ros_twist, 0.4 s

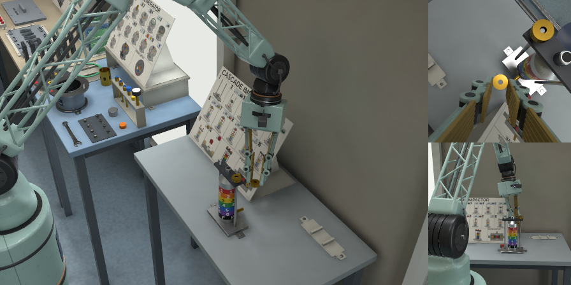R 716 -243 1010, -19 -18 -97, -68 74 0, 26. Camera 6 -1200 2047, 40 68 -61, 86 -51 0

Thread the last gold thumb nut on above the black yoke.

twist: {linear: {x: 0.005, y: 0.024, z: 0.060}, angular: {x: 0.00, y: -0.01, z: 0.72}}
gripper: {position: 0.020}
